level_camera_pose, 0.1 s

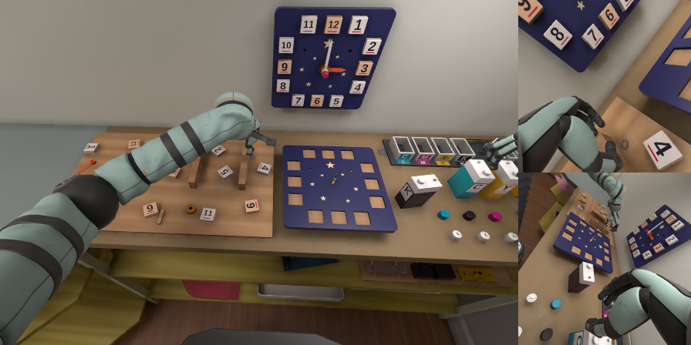R 482 377 297, 3 100 -2, -83 3 55, 31, tips 13 18 105, 18 61 105, 4 61 105. L -20 487 464, 0 100 -2, -21 -2 -98, 14, tips 14 -20 90, 14 -58 91, 5 -37 62. Base. Head 3 44. Camera 542, -1 79 61, 100 1 0
R621594324503600498417503555031t500500500i500500500m500500500 L495622366500600498479498402014t500500500i500500500m500500500 B500500500 E500500

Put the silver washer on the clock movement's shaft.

R622596323500600500412500547031 L495624366500600500478500403014t500500499i499500500
